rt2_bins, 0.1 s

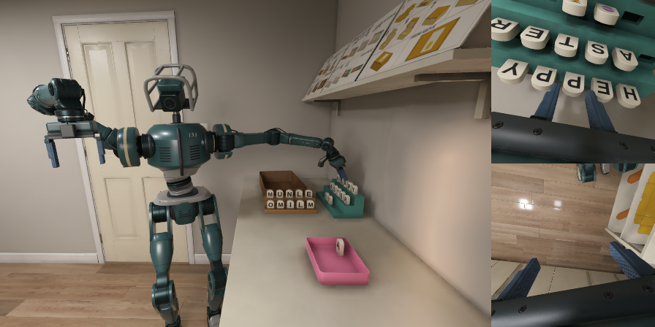R 372 -303 1187, 0 0 -100, 0 100 0, 110. L 213 845 965, 17 44 -88, -94 35 0, 41. Base. Camera 1163 -29 1315, -93 30 -21, 32 95 -2

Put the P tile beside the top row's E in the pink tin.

0 128 128 128 128 128 128 0 129 131 122 128 128 128 160 128 128 128
